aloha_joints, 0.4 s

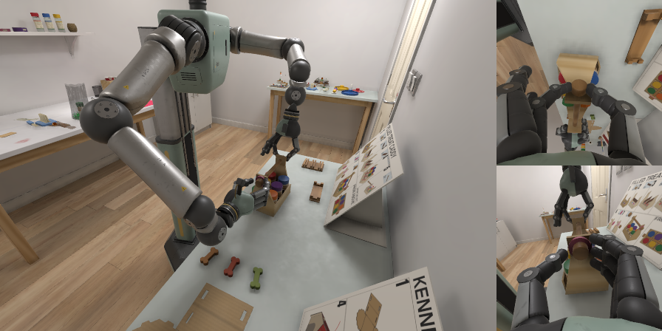R joints -27 66 -8 82 -41 73 102, 349 -367 137, 36 93 -1, 93 -36 -5, 35, tips 0 -27 144, 23 24 147, 0 25 147, -23 24 147. L joints 85 -4 -100 85 -66 1 -21, 423 -170 147, -9 -24 -97, 94 -34 0, 18, tips 0 18 144, 23 -78 145, 0 -17 145, -23 -77 145. Torso joints 823. Base. Camera 421 -958 566, -15 85 -51, 98 18 2
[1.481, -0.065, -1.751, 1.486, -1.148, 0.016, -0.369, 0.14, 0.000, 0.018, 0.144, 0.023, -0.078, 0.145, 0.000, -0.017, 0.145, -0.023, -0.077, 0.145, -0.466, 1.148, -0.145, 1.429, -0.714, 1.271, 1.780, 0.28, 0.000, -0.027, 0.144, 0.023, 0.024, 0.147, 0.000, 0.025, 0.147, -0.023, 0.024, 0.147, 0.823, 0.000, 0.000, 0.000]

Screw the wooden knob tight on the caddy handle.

[1.480, -0.065, -1.752, 1.485, -1.147, 0.015, -0.369, 0.02, 0.000, -0.011, 0.128, 0.023, -0.078, 0.144, 0.000, 0.025, 0.120, -0.023, -0.077, 0.145, -0.481, 1.193, -0.258, 1.448, -0.367, 1.314, 1.182, 0.27, 0.000, -0.027, 0.145, 0.023, 0.025, 0.146, 0.000, 0.026, 0.146, -0.023, 0.024, 0.146, 0.823, 0.000, 0.000, 0.000]
